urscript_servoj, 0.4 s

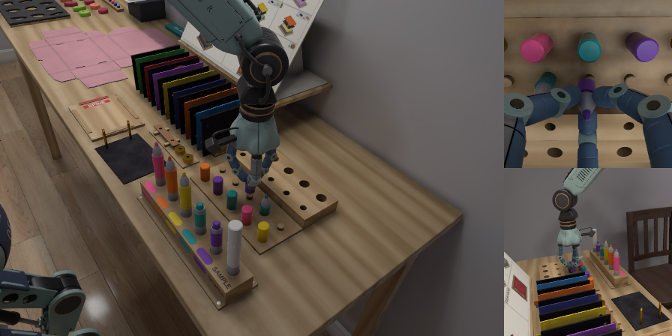R joints 21 35 92 5 45 -88, 484 -196 58, -1 0 -100, 45 89 0, 12, tips 0 -15 146, 11 7 145, -12 6 145. Torso joints 245. Base. Camera 149 -650 559, 45 62 -64, 83 -55 6
servoj([0.3701, 0.6041, 1.6089, 0.0846, 0.7857, -1.5302])
rq_move(234)
set_thumb([0.000, -0.015, 0.146])
set_index([0.011, 0.007, 0.145])
set_middle([-0.012, 0.006, 0.145])
set_torso([0.245])
set_base([0.000, 0.000, 0.0000])

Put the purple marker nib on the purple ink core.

servoj([0.4764, 0.4369, 1.6910, 0.0968, 0.8798, -1.6378])
rq_move(255)
set_thumb([0.000, -0.006, 0.141])
set_index([0.000, 0.000, 0.138])
set_middle([0.000, 0.000, 0.138])
